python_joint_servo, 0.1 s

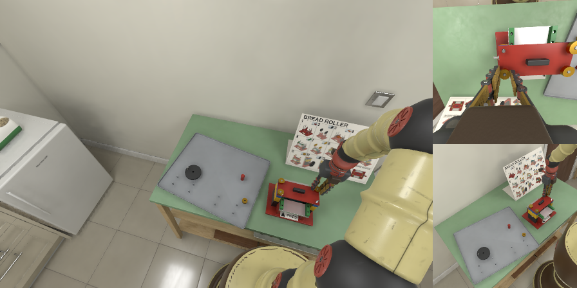R joints 37 6 39 102 0 32 162, 409 -287 168, 0 0 -100, 33 94 0, 25. Torso joints 349. Base. Camera 52 183 975, 61 -4 -79, -6 -100 0
arm.servo_j([0.651, 0.108, 0.672, 1.789, 0.000, 0.564, 2.826])
arm.gripper.move(0.025)
torso.move(0.349)
base.move(0.000, 0.000, 0.000)

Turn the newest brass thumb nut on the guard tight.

arm.servo_j([0.652, 0.108, 0.673, 1.789, -0.002, 0.564, 2.947])
arm.gripper.move(0.036)
